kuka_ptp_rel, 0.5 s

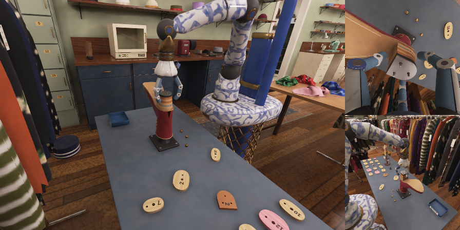R joints -55 33 -61 97 31 69 -104, 509 85 1003, 0 0 -100, 0 100 0, 75, tips 0 -46 146, 39 22 147, -39 23 147. Torso joints 508. Base. Camera 803 688 1257, -43 -78 -46, -88 47 4

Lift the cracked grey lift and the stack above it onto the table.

PTP_REL {A1 0.88, A2 1.24, A3 1.49, A4 1.84, A5 1.38, A6 -2.78, A7 -1.08}
GRIP(75.4)
